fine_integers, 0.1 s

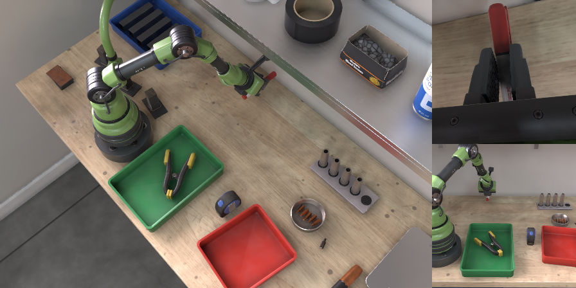R 422 165 73, 46 45 -76, 69 -72 -1, 15. Camera 430 -748 1290, -10 49 -87, 100 6 -8
42152,16546,7332,-25269,-10086,-9270,1542

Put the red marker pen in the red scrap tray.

42218,16480,7932,-25333,-9983,-9294,16
